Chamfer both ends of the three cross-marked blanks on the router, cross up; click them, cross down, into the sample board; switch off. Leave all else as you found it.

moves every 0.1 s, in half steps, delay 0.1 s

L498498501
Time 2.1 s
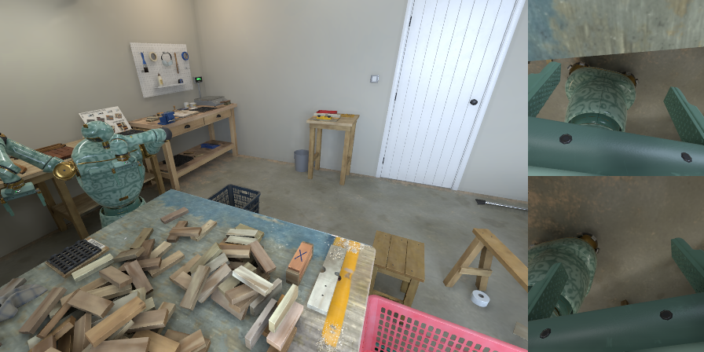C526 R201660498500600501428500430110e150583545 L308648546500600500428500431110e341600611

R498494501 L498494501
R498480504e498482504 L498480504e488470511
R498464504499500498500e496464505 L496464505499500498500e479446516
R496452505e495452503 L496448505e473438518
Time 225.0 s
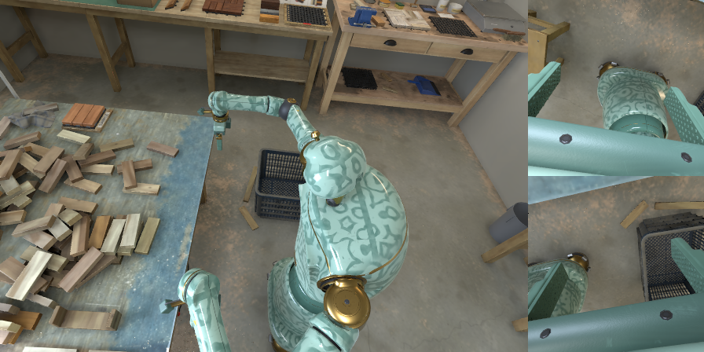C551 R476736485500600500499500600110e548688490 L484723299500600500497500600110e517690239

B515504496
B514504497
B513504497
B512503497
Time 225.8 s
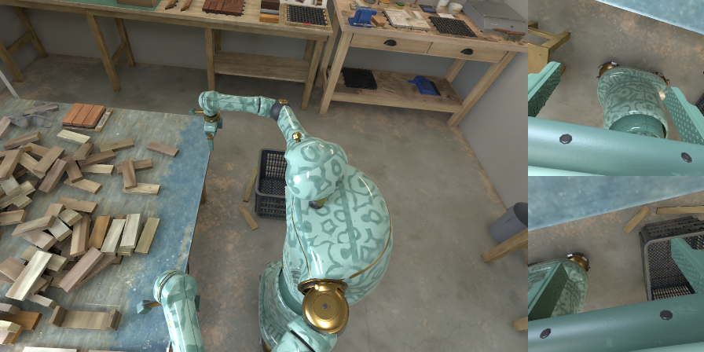C551 R468736485500600500501500600110e539688488 L471723298500600500499500600110e503690237

B509503498
B508502498
B507502498
B506502499
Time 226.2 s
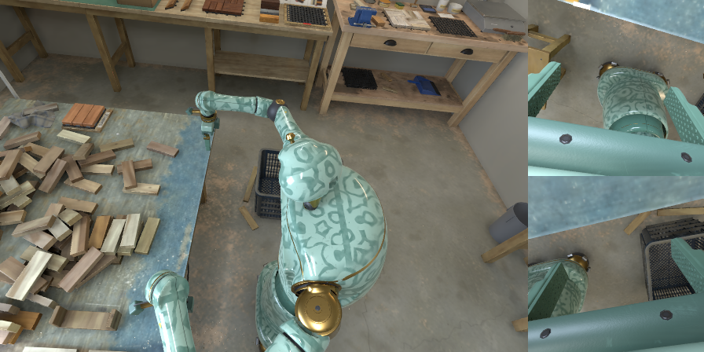C551 R464736484500600500502500600110e536688487 L467723298500600500499500600110e499690236

B505501499
B504501499
B503501499
B503501499
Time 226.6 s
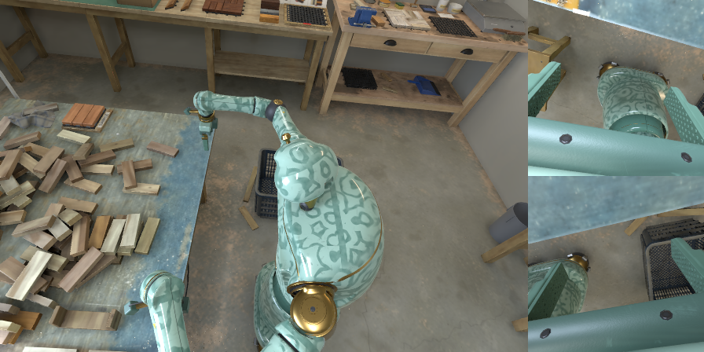C551 R463736484500600500502500600110e535688486 L465723297500600500500500600110e496690236

hold
hold
hold
hold
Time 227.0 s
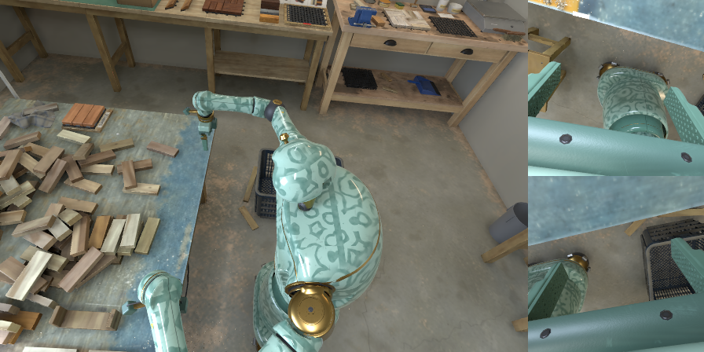C551 R462736484500600500502500600110e534688486 L464723297500600500500500600110e495690236

hold
hold
hold
hold
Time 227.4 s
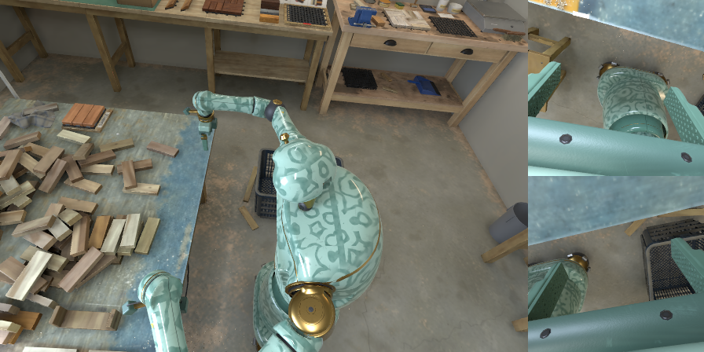C551 R462736484500600500502500600110e534688486 L464723297500600500500500600110e495690236

hold
hold
hold
hold
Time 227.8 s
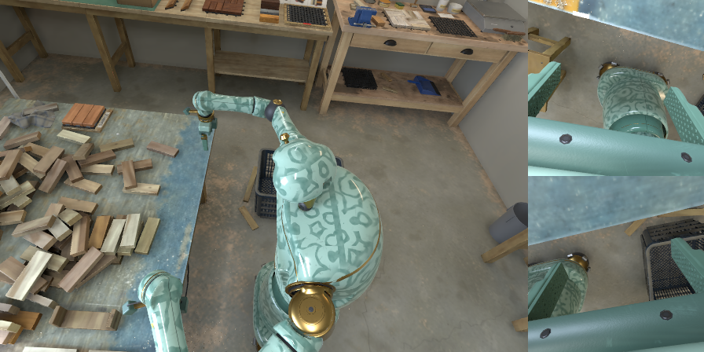C551 R462736484500600500502500600110e534688486 L464723297500600500500500600110e495690236

hold
hold
hold
hold
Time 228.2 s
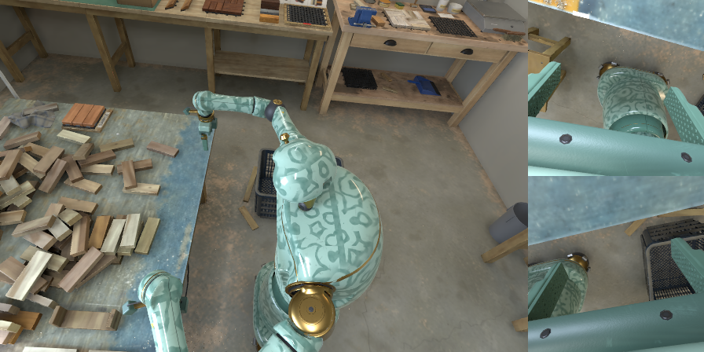C551 R462736484500600500502500600110e534688486 L464723297500600500500500600110e495690236

hold
hold
hold
hold
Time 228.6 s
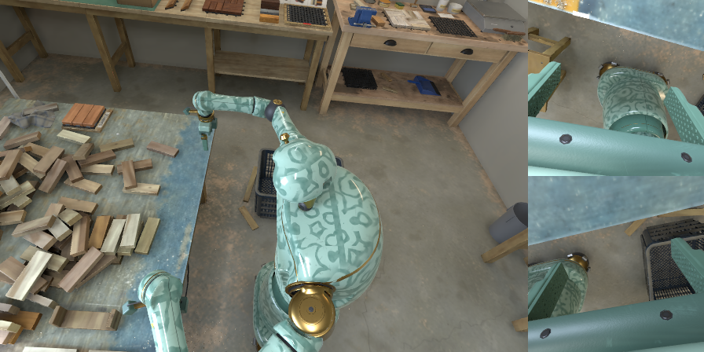C551 R462736484500600500502500600110e534688486 L464723297500600500500500600110e495690236

hold
hold
hold
hold
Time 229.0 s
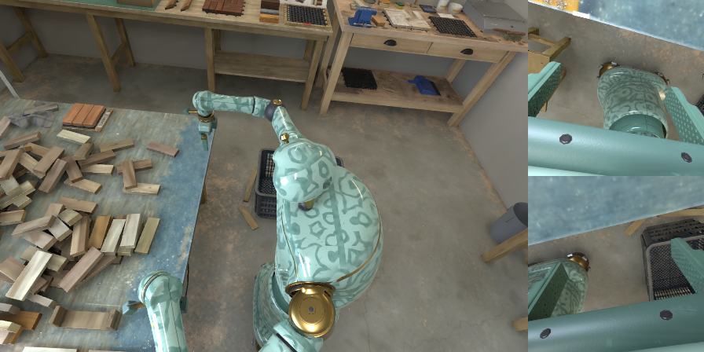C551 R462736484500600500502500600110e534688486 L464723297500600500500500600110e495690236

hold
hold
hold
hold
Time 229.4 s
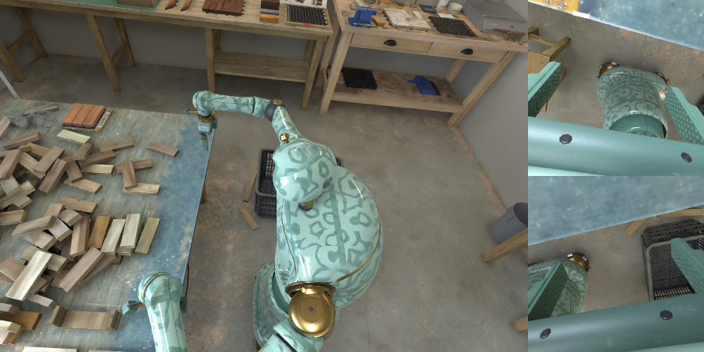C551 R462736484500600500502500600110e534688486 L464723297500600500500500600110e495690236

hold
hold
hold
hold
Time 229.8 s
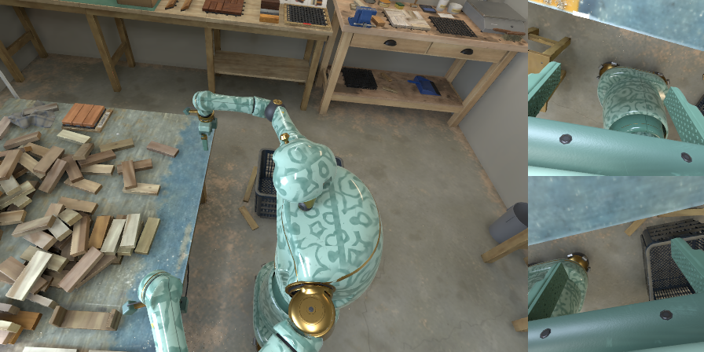C551 R462736484500600500502500600110e534688486 L464723297500600500500500600110e495690236

hold
hold
hold
hold
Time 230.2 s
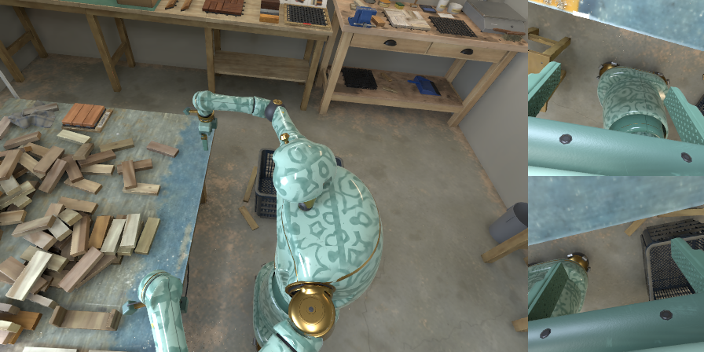C551 R462736484500600500502500600110e534688486 L464723297500600500500500600110e495690236

hold
hold
hold
hold
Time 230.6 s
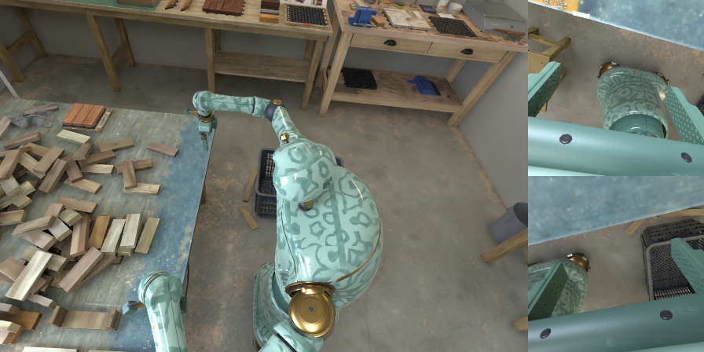C551 R462736484500600500502500600110e534688486 L464723297500600500500500600110e495690236

hold
hold
hold
hold
